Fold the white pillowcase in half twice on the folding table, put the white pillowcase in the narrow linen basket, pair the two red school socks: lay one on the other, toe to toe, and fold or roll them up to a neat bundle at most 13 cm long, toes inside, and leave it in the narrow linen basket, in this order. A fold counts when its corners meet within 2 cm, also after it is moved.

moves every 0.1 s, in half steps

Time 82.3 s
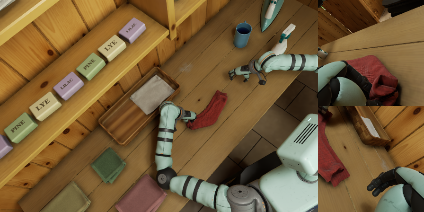C566 R564780405501600500405500530051t513507604i518571605m503571605e659742388 L502795357497600499403497476001t511473605i518460605m504459605e474765283

R503496497500466500500 L531458513494480521500
R502498499498468501500 L535464518494476521500t506463481m500511494
R502498499498470501500 L536472519492474519500m500512493
R502498499500470500500 L536480519491474518500t506462480
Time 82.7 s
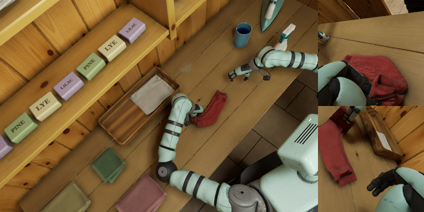C566 R565779405500600500400500506051t513507604i518571605m503571605e659744388 L509788361482598490411480459001t511473605i518461605m504459605e475757289

R500496497500470500500 L539484520493472516500
R500498497500470500500 L539490520493472516500
R502498499500470500500 L539496520491472515500e524488545
R502498499500470500500 L539504522490470513500
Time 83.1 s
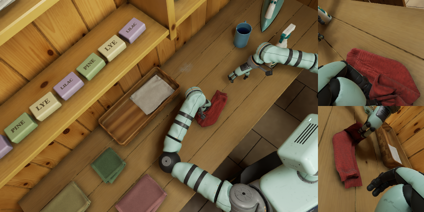C566 R564779405500600500402500482051t513507604i518571605m503571605e656746388 L517787366474594479425466443001t510473605i518461605m504459605e479752298

R502498499500470500500 L539510522492470512500
R502496499501468502500 L538516521492470512500
R500496497501468502500 L536524519492472509500
R500498497502470499500 L531524516494476505500
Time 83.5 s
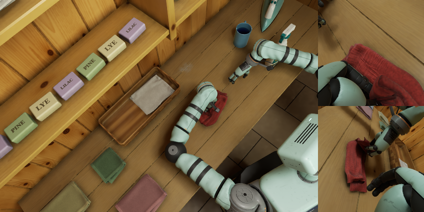C566 R565780405500600500409500459051t513507604i518571605m503571605e651748389 L525792370472590466443456431000t510473605i518461604m504459605e485750307

R500498497502474499500 L523520512495482504500
R500496497500482500500 L515514506497490503500
L508506501
L503500497501498502500
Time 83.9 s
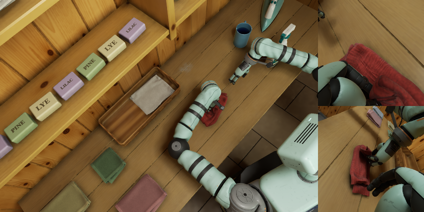C566 R565780405500600500414500449051t513507604i518571605m503571605e648748389 L528795372473589462448454428000t510473605i518461604m504459605e488751311

hold
hold
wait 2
R499498496
L497496497
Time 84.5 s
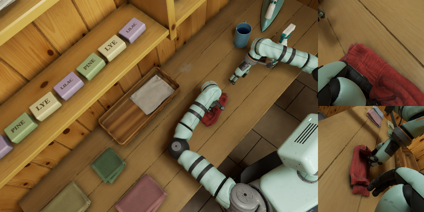C566 R564780404500600500414500449051t513507604i518571605m503571605e648748389 L528795372473589462449454428000t510473605i518461604m504459605e488750310

hold
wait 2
Lt507468485i497516491m500508495
Lt504487495i499499499m499494499
Lt503506499i501481501m499486500
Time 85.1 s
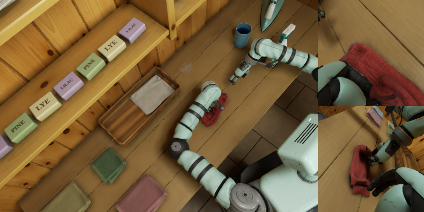C566 R564780404500600500414500449051t513507604i518571605m503571605e648748389 L528795372473589462449454428001t510473605i518460605m506457605e488750310

Lt503512500i500477502m497481501
Lt503515500i499479499m498481500
Lt501509500i499489499m499490500
Lt500503500i500497499
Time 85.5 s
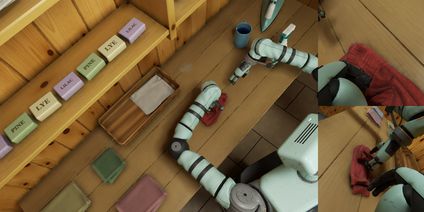C566 R564780404500600500414500449051t513507604i518571605m503571605e648748389 L528795372473589462449454428034t513484604i517437605m503437605e488750310

Lm500501500
R500496497500494500500 L504482499t500503500i500498500m500498500
R500496497500486500500t500502500i500499500m500499500 L507462499t500501500i500499500m500499500
R496500495500480500500t500503500 L494444489505502496500t500506500i500494500m500494500
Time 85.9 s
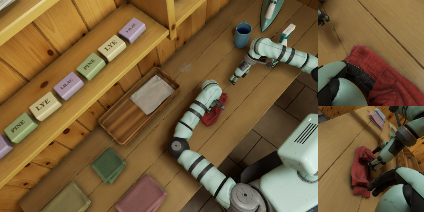C566 R564780404500600500417500445051t513508604i518571605m503571605e647748389 L529791372473589462449454428038t513486604i518436605m503436605e488748311

R490504490500478500500t500512500i499493500m500497500 L470434473508504491500t500511500i500489500m500489500
R480508485502482499500t500502500i500498500 L445446455513504487500t500516500i500484500m500485500
R476510483502488499500t500499500 L424468441517504486500t500517500i500483500m500482500
R475510482500490500500t500496500i500501500 L416480435519506485500t500516499i500486499m500484500
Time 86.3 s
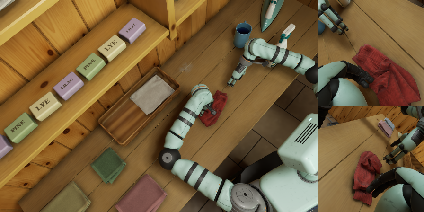C566 R561782402500600500425500434043t513513604i518568605m503569605e640750388 L518781364480594473443466425068t513501605i518420605m503420606e477745296

R478510482500492500500 L417482436519506485500e454522396
R479512484500494500500 L417484436517506486500i500496499
R477512485500494500500 L417486436517506486500
R479510484500492500500 L417484436517506486500
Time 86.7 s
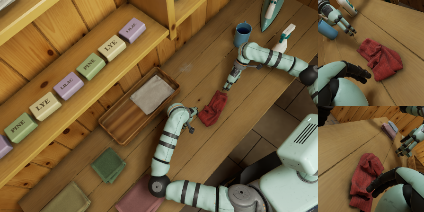C566 R555785399500600500429500430045t513511604i518568605m503568605e635751388 L499778350490599488436484424081t513510603i518411604m503410605e468748271

R479510484501492502500 L418484438516506485500
R481510487501494502500 L431486448516506487500
R487506490500496500500 L450490461511504491500
R495502494 L471492477505502496500
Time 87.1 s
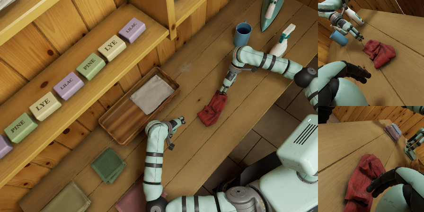C566 R550788396500600500432500426045t513511604i518568605m503568605e630753386 L484775339500600500433500426081t513510603i518411604m503410605e467746253

hold
hold
hold
hold
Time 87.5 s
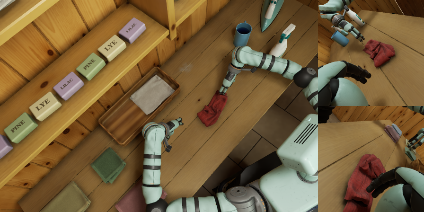C566 R550788396500600500433500426045t513510604i518568605m503568605e630753386 L483775338500600500432500426081t513510603i518411604m503410605e467746252

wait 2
L504498499
hold
R504496499
hold
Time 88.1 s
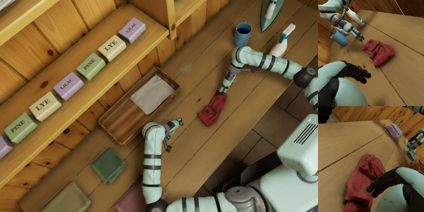C566 R550788396500600500433500426045t513511604i518568605m503568605e630753386 L483775338500600500432500426081t513510603i518411604m503410605e467746252

L503496497
hold
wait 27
R498508494498494501500t500497500i500503500m500502500
R490518490497488503500
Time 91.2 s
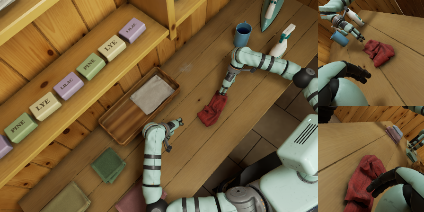C566 R549789395500600499435499424047t513509604i518569606m503569605e629753386 L483775338500600500432500426081t513510603i518411604m503410605e467746252

R481528487494484505500t500498500
R479536484492480506500
R486538489495484504500
R494532492498492501500
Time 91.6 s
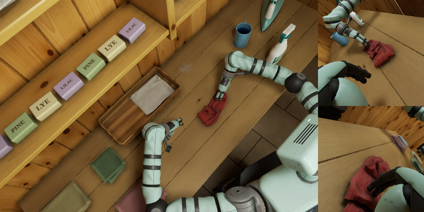C566 R545798393497600494445494417049t513508604i518571605m503570605e621758383 L483775338500600500432500426081t513510603i518411604m503410605e467746252

R501524494
R503516497501500502500t500503500i500498500m500497500
Rt500506500i500495500m500495500
R503504497
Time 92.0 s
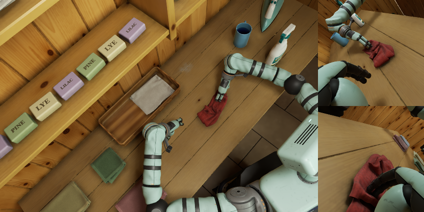C566 R545800392497600495445494416046t512509604i518568606m503567605e621760382 L483775338500600500432500426081t513510603i518411604m503410605e467746252

R499504496i500495500m500495500
R498504494i500495500m500495500e493496498
R499504493i500495500m500495500
R501504494498500501500t500501500i500495500m500495500
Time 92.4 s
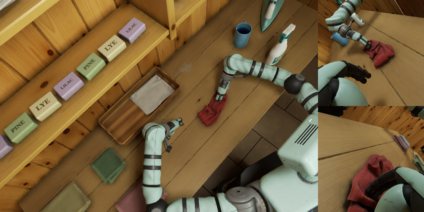C566 R544800391497600495445494416040t512510604i518563606m503562605e621759382 L483775338500600500432500426081t513510603i518411604m503410605e467746252

R501504494i500494500m500495500
R499504493i500494500m500495500
R499504496t500501500i500494500m500495500
R499504496i500494500m500495500
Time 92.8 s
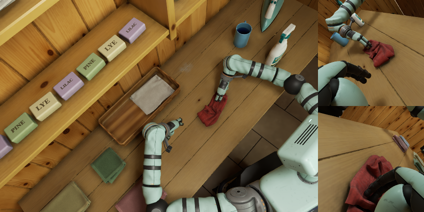C566 R543800390496600495446493416037t513507604i518557606m504556605e620759382 L483775338500600500432500426081t513510603i518411604m503410605e467746252

R501504494i500494500m500495500
R501504494i500493499m500495500
R501504494i500493499m500496500
R501504494i500494499m500496500
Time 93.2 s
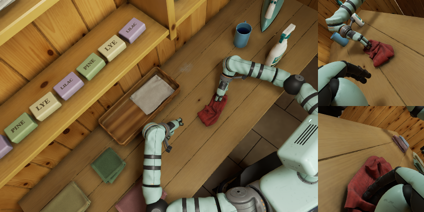C566 R543800389496600494445493416031t512507604i518551605m504551605e620759382 L483775338500600500432500426081t513510603i518411604m503410605e467746252

R501504494i500495500m500496500
R501504494i500496500m500496500
R501504494i500496500m500496500
Ri500495500m500496500
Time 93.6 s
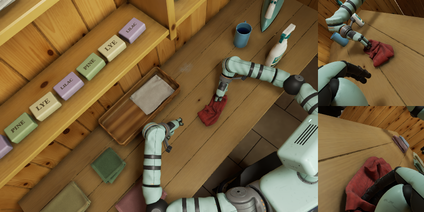C566 R542800388496600494445493416025t512508604i518545605m504546605e620760382 L483775338500600500432500426081t513510603i518411604m503410605e467746252

Ri500496500m500496501
Ri500495500m500496501
Ri500495499m500496500
R503504500502500499500i500495499m500495500
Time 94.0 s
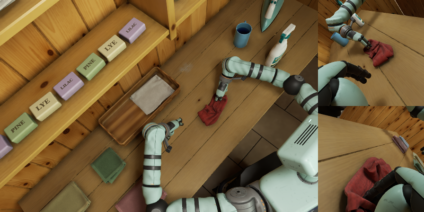C566 R542800388496600494446493416019t513509604i518541605m504541605e620760382 L483775338500600500432500426081t513510603i518411604m503410605e467746252

R501490494506502495500t500510499i500498499m500499499
R494474487512504490500t501521497i499492496m500497498
R485454476520506486500t503532492i498485492m501493496
R478440464526508484500t500503500i500503501m500500501
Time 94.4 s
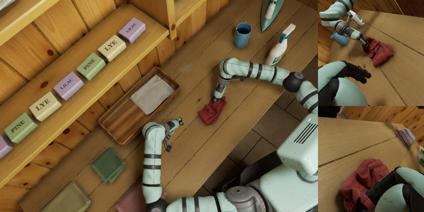C566 R539793385505600506443508418003t513522603i517537603m505538604e618755382 L483775339500600500432500426081t513510603i518411604m503410605e467746252

R472440456526510481500t500506500i500501501m499501501
R465450451523512481500t502520495i499492496m499496498
R461466446523514481500t500503501i500502501m499500501
R459484443523516481500t501515496i499493497m500496498
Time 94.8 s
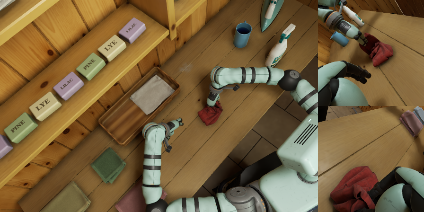C566 R531785374521595523438531428004t513523605i517540605m503539605e608742379 L483775338500600500432500426081t513510603i518411604m503410605e467746252

R459504443520516484500t500506499i500499500m500499500
R461520446517516486500t502520494i499489495m501494497
R472526459512512490500t504531487i498482490m501490494
R483524473508506494500t505536483i498478487m501488493
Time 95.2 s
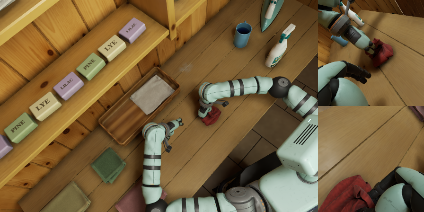C566 R523789364534589531435546439002t512525605i517539604m504539605e596739370 L483775338500600500432500426081t513510603i518411604m503410605e467746252

R494512487
hold
Rt505536482i497479487m501487492
hold
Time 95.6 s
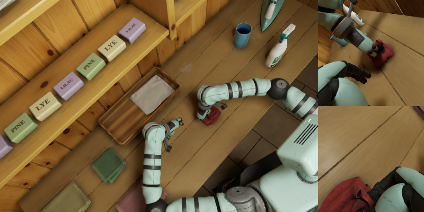C566 R523790364534588532435547440001t512525605i518539604m503539605e594740368 L483775338500600500432500426081t513510603i518411604m503410605e467746252

Ri497478487
R503498497500502500500
Rt505537482
hold
hold
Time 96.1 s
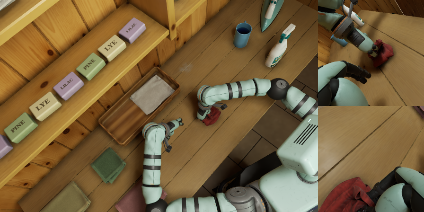C566 R523791363535588531435547440001t512525605i518539604m503539606e594740368 L483775338500600500432500426081t513510603i518411604m503410605e467746252

Ri496478486
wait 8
Ri496479487m501488492
Rt503526489i498490494m501497496
Rt501505498i500509501m500514501
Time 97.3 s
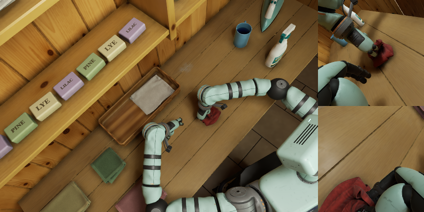C566 R523791363535588531435547440001t512526605i518539605m504540606e594740368 L483775338500600500432500426081t513510603i518411604m503410605e467746252

Rt500491500i500518501m499523502
Rt500488501i499520501m499520500
Rt500486501i499520499
Rt500494500i499510499m500504498
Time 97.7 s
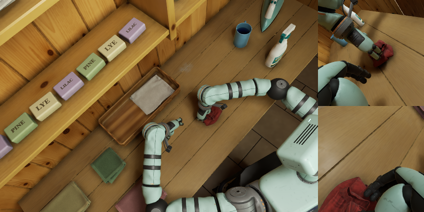C566 R523791363535588531435547440031t512517605i518560606m503562606e594740368 L483775338500600500432500426081t513510603i518411604m503410605e467746252

Ri500503500
Rt500501500
hold
R502492499t500498500i500502500m500503500 L506496498
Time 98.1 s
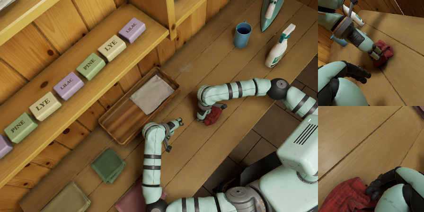C566 R523791363535588531435547440034t513516605i518563606m503563605e594740368 L483775338500600500432500426081t513510603i518411604m503410605e467746252

R499474496t500497500 L519496498500502500500
R503456495500500503500 L532496498500506500500
R519444505496506508500 L544496500500508500500
R538442518490514513500 L550496508500508500500
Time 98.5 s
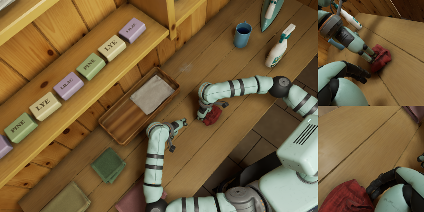C566 R524782363533590530432544441039t512513605i518565605m503566605e596736370 L489775338500600500430500429081t513510603i518411604m503410605e467746253

R552456532487518519500 L543496514500506500500
R561474540485520520500e588500557 L530496517500504500500
R563482542485520520500 L521498516500504500500
R563484542485520520500 L520498515502504499500
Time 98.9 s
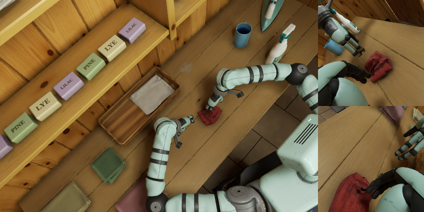C566 R535776371522596516419527448040t512513605i518565605m503566605e616735382 L496775342500600500427500432081t513510603i518411604m503410605e467748258

R567486544485520520500 L525498518502504499500
R574490546487518519500 L533498525500504500500
R577498551490516516500 L544500531500504500500
R579506552491516515500 L553504539500504500500
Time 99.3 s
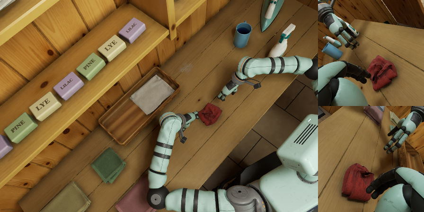C566 R550775381508600505410510459040t512513605i518565605m503566605e639740389 L503776347501600500425500434081t513510603i518411604m503410605e468751266

R579510552493512511500 L558506543500504500500
R573514549496510508500 L558506543500506500500
R559512537497508505500 L548504533
R541506526497506505500 L533502522503502500500
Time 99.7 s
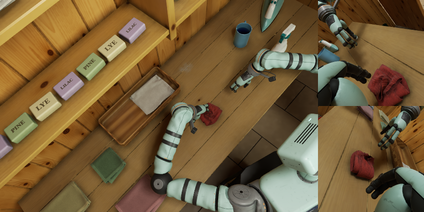C566 R566778392501600501406501466040t512513605i518565605m503566605e657744388 L514778357500600499422500437081t513510603i518411604m503410605e470754278

R520502512 L516500510
hold
L500498497500500500500
hold
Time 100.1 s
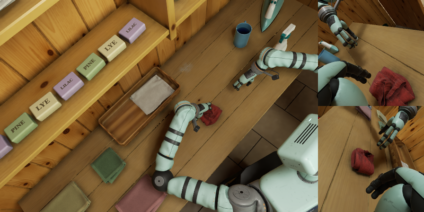C566 R568778393500600500405500467040t512513605i518565605m503566605e660745388 L516778358500600500422500437081t513510603i518411604m503410605e471754281

hold
hold
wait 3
Lt500504499i500495498m500497499
Lt499512494i500487493m500491495
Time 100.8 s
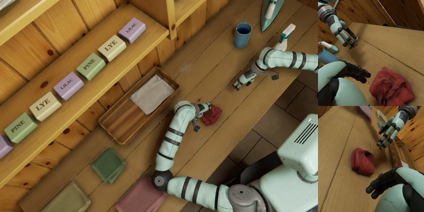C566 R568778393500600500405500467040t512513605i518565605m503566605e659745388 L516778358500600500422500437081t513513603i518408603m503409605e471754281

Lt500517490i500486491m500484490
Lt500515489i500487490m500483488
Lt500510491i500489491m500488490
Lm500493494
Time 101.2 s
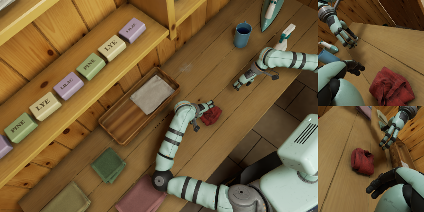C566 R568778393500600500405500467040t512513605i518565605m503566605e659745388 L516778358500600500422500437081t512529591i518392592m503391593e471754281

hold
Lt500501498
L506500501
L515506509500502500500
L524514519500504500500
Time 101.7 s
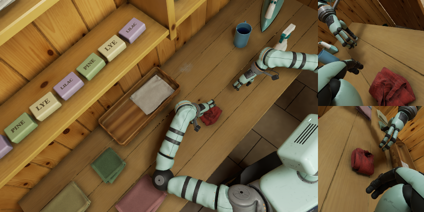C566 R568778393500600500405500467040t512513605i518565605m503566605e659745388 L518779359500600500422500438081t512531589i518390590m503389591e472755282

L536524528500506500500
L541530531500506500500
L537536529
L528540521503502500500
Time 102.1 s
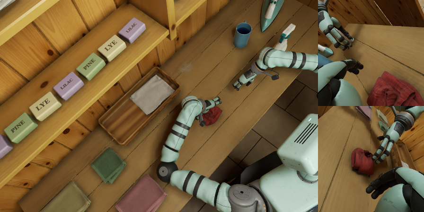C566 R568778394500600500405500467040t512513605i518565605m503566605e659745388 L525786366500600499420500441081t512531589i518390590m503389591e476760290

L516540510503502500500e517538512
L506538501
L500538497500500500500
L502536499
